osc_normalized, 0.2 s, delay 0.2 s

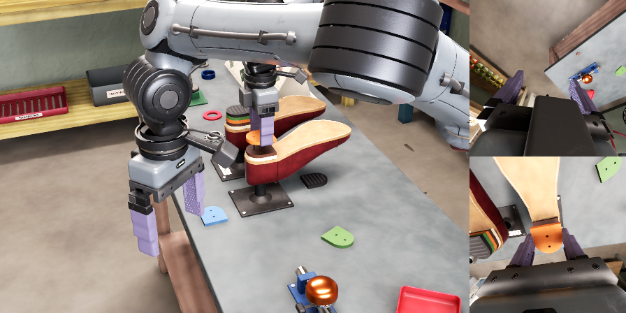R 557 -45 180, 0 0 -100, -76 64 0, 54. L 385 483 337, 0 0 -100, 0 -100 0, 94. Base. Camera -83 1016 866, 48 -71 -51, -84 -54 -4

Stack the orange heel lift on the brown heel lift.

[0.001, 0.001, -0.050, 0.000, 0.000, 0.000, -0.02, 0.000, 0.000, 0.000, 0.000, 0.000, 0.000, -1.00, 0.000, 0.000, 0.000]
